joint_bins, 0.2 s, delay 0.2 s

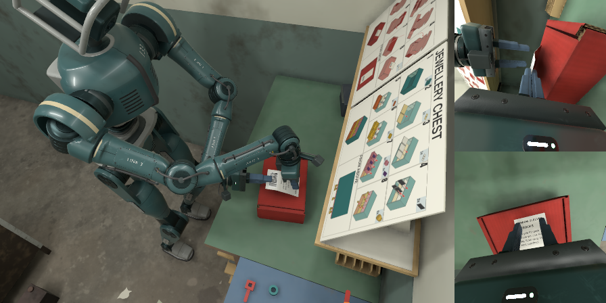R joints 62 -3 -56 50 40 -86 32, 605 -5 124, 20 2 -98, 16 -99 2, 36. L joints 51 -2 -105 73 -27 -99 21, 517 -22 110, 96 26 -10, -10 -1 -100, 0. Torso joints 453. Base. Camera 677 -552 1041, -29 52 -81, 93 35 -11

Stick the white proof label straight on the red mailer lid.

128 124 128 117 127 136 124 85 126 127 127 123 127 131 131 0 128 128 128 128
